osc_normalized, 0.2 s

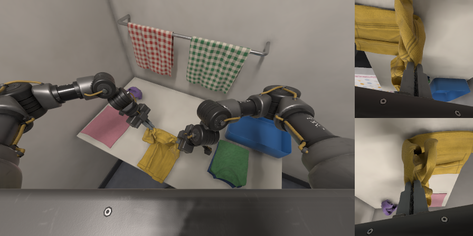R 382 -9 176, 28 41 -87, -92 37 -13, 3. L 460 135 176, -13 -48 -87, 88 -46 12, 3. Base. Head 0 56. Camera 122 0 759, 56 0 -83, 0 -100 0

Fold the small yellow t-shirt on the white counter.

[0.011, -0.010, 0.002, -0.001, 0.006, -0.014, 0.98, 0.010, -0.006, 0.002, 0.007, 0.007, 0.025, 0.95, 0.000, 0.000, 0.000, 0.000, 0.000]
